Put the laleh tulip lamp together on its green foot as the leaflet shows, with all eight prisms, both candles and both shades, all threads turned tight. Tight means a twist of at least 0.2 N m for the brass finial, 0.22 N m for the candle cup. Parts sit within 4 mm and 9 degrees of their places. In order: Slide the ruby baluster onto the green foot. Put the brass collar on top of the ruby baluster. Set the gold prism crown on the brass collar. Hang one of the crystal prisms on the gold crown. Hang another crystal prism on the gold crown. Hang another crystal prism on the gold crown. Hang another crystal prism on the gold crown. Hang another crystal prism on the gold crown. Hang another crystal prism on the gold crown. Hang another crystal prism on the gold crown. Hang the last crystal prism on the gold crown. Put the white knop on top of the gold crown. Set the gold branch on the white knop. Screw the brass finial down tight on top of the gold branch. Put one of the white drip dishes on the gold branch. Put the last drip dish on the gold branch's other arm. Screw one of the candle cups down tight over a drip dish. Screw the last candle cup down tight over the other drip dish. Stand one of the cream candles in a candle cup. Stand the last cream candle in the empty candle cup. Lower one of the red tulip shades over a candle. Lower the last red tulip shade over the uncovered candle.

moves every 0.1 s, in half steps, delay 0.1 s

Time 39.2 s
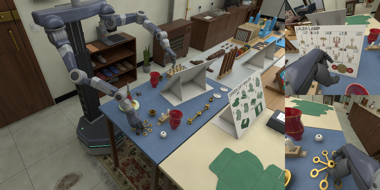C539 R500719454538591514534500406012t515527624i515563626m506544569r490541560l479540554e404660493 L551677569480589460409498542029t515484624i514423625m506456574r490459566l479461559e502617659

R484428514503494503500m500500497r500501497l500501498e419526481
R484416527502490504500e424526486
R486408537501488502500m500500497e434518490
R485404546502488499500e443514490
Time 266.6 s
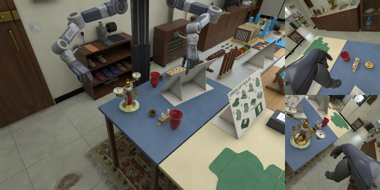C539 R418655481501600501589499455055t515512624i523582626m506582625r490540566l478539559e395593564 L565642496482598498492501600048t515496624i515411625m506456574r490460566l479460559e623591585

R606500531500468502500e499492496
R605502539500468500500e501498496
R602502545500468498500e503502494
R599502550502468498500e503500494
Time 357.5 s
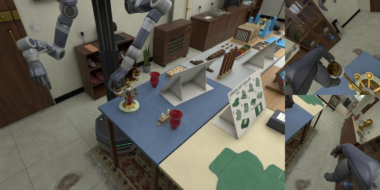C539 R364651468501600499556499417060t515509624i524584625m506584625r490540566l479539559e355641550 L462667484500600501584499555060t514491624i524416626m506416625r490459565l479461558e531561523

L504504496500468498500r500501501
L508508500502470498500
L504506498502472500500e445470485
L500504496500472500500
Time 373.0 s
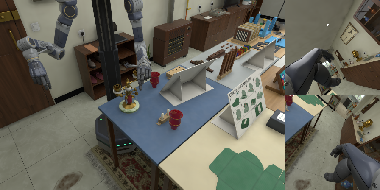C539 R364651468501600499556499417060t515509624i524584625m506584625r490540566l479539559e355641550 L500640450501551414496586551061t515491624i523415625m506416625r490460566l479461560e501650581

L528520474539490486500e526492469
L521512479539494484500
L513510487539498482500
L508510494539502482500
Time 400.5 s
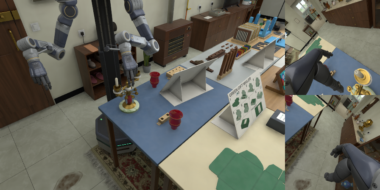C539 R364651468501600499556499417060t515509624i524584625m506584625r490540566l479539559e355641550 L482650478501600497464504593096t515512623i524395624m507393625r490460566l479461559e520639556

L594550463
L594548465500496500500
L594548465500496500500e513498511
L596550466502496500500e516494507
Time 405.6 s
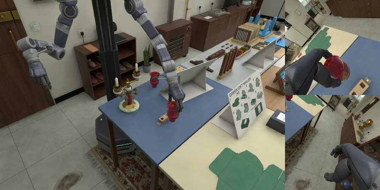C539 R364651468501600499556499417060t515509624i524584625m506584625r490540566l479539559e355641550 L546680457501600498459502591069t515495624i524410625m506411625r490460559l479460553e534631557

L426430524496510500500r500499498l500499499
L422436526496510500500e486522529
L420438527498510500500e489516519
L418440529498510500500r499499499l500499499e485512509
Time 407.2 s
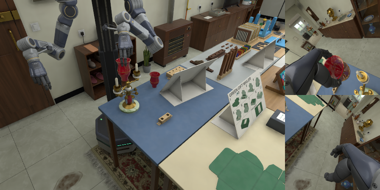C539 R364651468501600499556499417060t515509624i524584625m506584625r490540566l479539559e354641550 L472621485502599484488516598069t516495624i524410625m506412625r490457556l478458551e526630546

L451480517498508500500e446462427
L467500510t500485500e453474447
L486526503e466490470
L498550498
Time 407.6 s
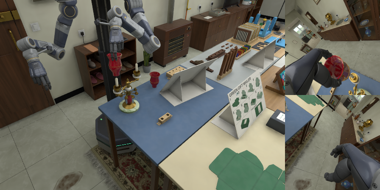C539 R364651468501600499556499417060t515509624i524584625m506584625r490540566l479539559e355641550 L461617489502598482491518598069t516495624i524410625m506412625r490457556l478458551e521626537

L504562494
L506564494
L504560496
L504552498
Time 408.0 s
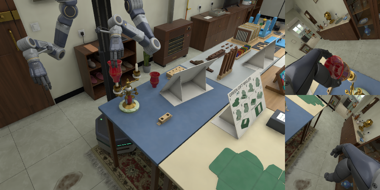C539 R364651468501600499556499417060t515509624i524584625m506584625r490540566l479539559e355641550 L461628489502598483491517598069t515495624i524410625m506412625r490457556l478458551e521632545

L504534498
hold
hold
hold
hold
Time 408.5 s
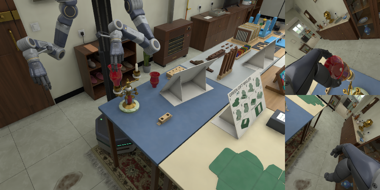C539 R364651468501600499556499417060t515509624i524584625m506584625r490540566l479539559e355641550 L461634489502598483491517598069t515495624i524410625m506412625r490457556l478458551e521635551

L506506496
L506508496
L508512496
L508514496500502498500
L508514496498502498500e488488471
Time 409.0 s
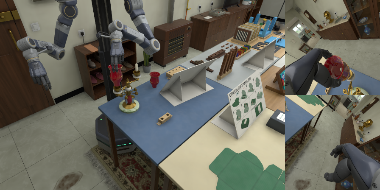C539 R364651468501600499556499417060t515509624i524584625m506584625r490540566l479539559e355641550 L462635489502598483492517598069t515495624i524410625m506412625r490457556l478458551e522636551

L506514494
L506514492
L506514494
L504514496
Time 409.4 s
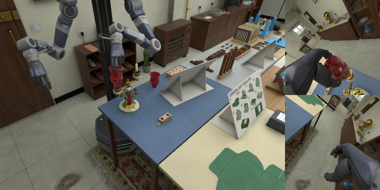C539 R364651468501600499556499417060t515509624i524584625m506584625r490540566l479539559e355641550 L462637488503598482492519598069t515495624i524410625m506412625r490457556l478458551e523636553

L504512500
L504510502
L506510504
L506510504502500500500
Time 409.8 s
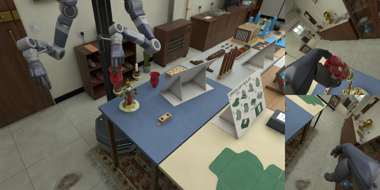C539 R364651468501600499556499417060t515509624i524584625m506584625r490540566l479539559e355641550 L462638489503598481492519598069t515495624i524410625m506412625r490457556l478458551e522637554

L506508496504500500500
L507508488508500500500
L505510486510500501500
L505510484510500501500
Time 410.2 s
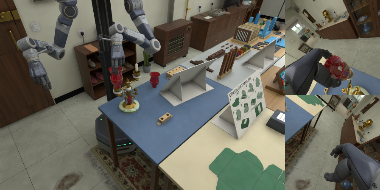C539 R364651468501600499556499417060t515509624i524584625m506584625r490540566l479539559e355641550 L462639488502599485492515599069t515495624i524410625m506412625r490457556l478458551e522637554

L505508484510500501500
L505508486512500501500
L507508486512500501500
L505508484510500501500
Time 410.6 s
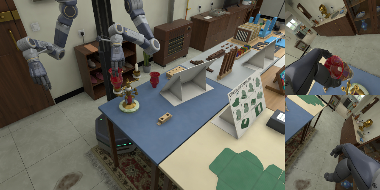C539 R364651468501600499556499417060t515509624i524584625m506584625r490540566l479539559e355641550 L462640486502600493492507599069t515495624i524410625m506412625r490457556l478458551e521635550

L505506484510500501500
L505506490
hold
L504506496502500500500
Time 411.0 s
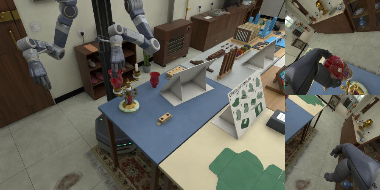C539 R364651468501600499556499417060t515509624i524584625m506584625r490540566l479539559e355641550 L462641484501600498492502600069t515495624i524410625m506412625r490457556l478458551e521633546

Lt500486500
hold
Rt500498500i500503500m500502500 Lt500488500i499509500m500504500
Rt500490500i500511500m500511500 Lt500495500i499504500m500502500
R504502496t500482500i500519500m500519500 L504506498500502500500t500501500i500499500m500499500
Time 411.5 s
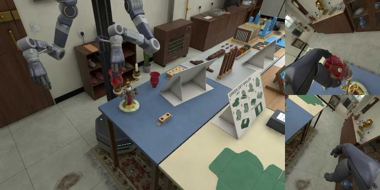C539 R364651468501600499556499417063t515508624i524585625m506586625r490540566l479539559e355641550 L462641484501600499491501600069t515495624i524411625m506412625r490457556l478458551e520633546

R520496503500496500500t500481499m500519500 Lt500502500i500498500m500498500
R543488513500492500500 L504506496502500500500t500502500i500497500m500497500
R569478522502488500500i500504499 Lt500503500i500496500m500496500
R588470529502484502500 Lt500510500i500490500m500490500r500502504l500500502
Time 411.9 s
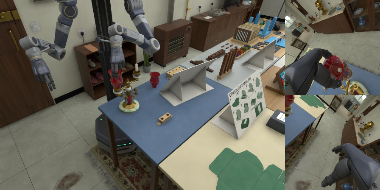C539 R370648470501600499560498420096t515488623i524604625m506606625r490540566l479539559e356642550 L462641484501600499492501600075t515498624i524407625m506409625r490457556l478458551e521633546

R598466534500482502500 Lt500514499i500488500m500487500r500501504l500501503
R600466534502480500500e498498498 L504504498t500510499i500492500r500502507l501502506
R598466534502480498500e492494492 L504494498t500503499
R598466534502482498500 L504482498r500500504l500500503
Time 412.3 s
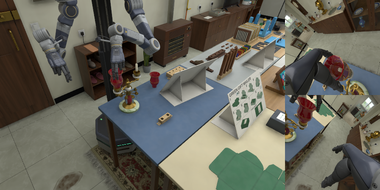C539 R391640479500600499571499429096t515488623i524606624m506606625r490540566l479539559e357642547 L462640484501600499492501600096t515511623i524395625m506396625r490459561l479460556e520633546

R598466532502482500500 L506466496r500500502l500500502
R600466532502480500500 L512452495r500500502l500500502
R600466534502480500500 L539448492e499458452
R600466534500482498500 L571454490e518462469
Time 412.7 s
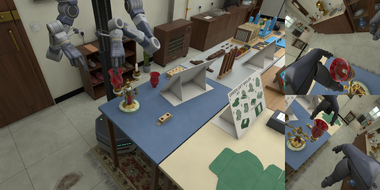C539 R412632487500600500580500440096t515488623i524606624m506606625r490540566l479539559e358638536 L464631484501600499492501600096t515510623i524397625m506396625r490459565l479460559e521629542

R600468534500482498500 L593464485r500501501e527472488
R602470536502480500500 L603472484e528478498
R600476540502480500500 L607478484e530480502
R600486542502482498500 L607482484e532480504
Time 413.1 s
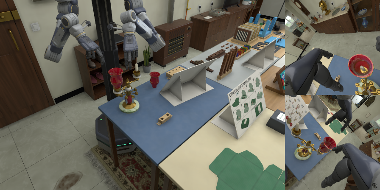C539 R434624496500600499588500453096t515488623i524606624m506606625r490540566l479539559e364631520 L484622482501600499492501600096t515510623i524397625m506396625r490460566l479460559e529626544

R599496546502482498500 L607484482e530478506
R597506550500480498500 L607484482e530476506
R593518554500480498500 L607484484e530476504
R591528557502482498500 L607484484e528474504
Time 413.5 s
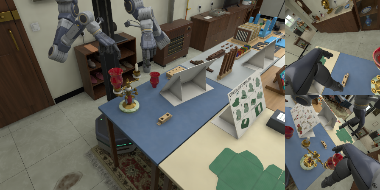C539 R455624507500600500594500466096t515488623i524606624m506606625r490540566l479539559e377626510 L508618479501600499492501600096t515510623i524397625m506396625r490460566l479460559e537624551

R587538559502482500500 L605482482e528470502
R581548559500482500500 L605484482e528470502
R577556559500480498500 L607484482e528468502
R573558558500480498500 L605482482e528466502
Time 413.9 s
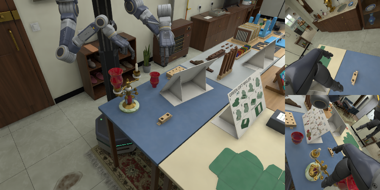C539 R473633521499600500598501480096t515488623i524606624m506606625r490540566l479539559e389627509 L531613476501600500492500600096t515510623i524397625m506396625r490460566l479460559e544620554

R573560560500480498500 L589486485
R573562560500480498500 L567490488
R571562560500482498500 L541494492
R571562560500482500500
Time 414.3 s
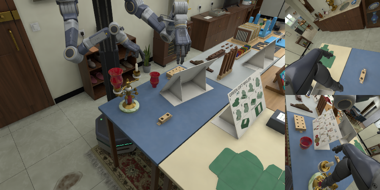C539 R489646535500600500600500495096t515488623i524606624m506606625r490540566l479539559e398630512 L548610474501600500492500600096t515510623i524397625m506396625r490460566l479460559e549614555

R572562562500480500500e535504514
R573562560500480498500e537502514
R573564560500480498500
R573566560500480500500
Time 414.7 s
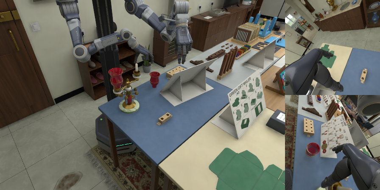C539 R504659549500600500600500509096t515488623i524606624m506606625r490540566l479539559e410629515 L548610474501600499492501600096t515510623i524397625m506396625r490460566l479460559e549613555

R573568558500480500500
R571570556500482498500
R563574550500482498500
R556576541500482498500
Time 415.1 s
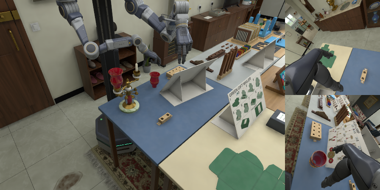C539 R518673562499600500597501523096t515488623i524606624m506606625r490540566l479539559e424627522 L548610474501600499492501600096t515510623i524397625m506396625r490460566l479460559e549613555

R540572528500486498500
R525566515500488500500
R514544505
R508520498
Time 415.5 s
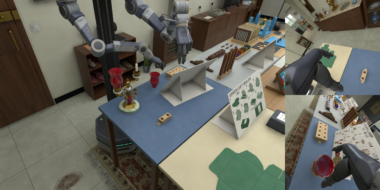C539 R525687568499600499594501533096t515488623i524606624m506606625r490540566l479539559e432627529 L548610474501600499492501600096t515510623i524397625m506396625r490460566l479460559e549613554

hold
hold
R508530496502498500500
R508552498
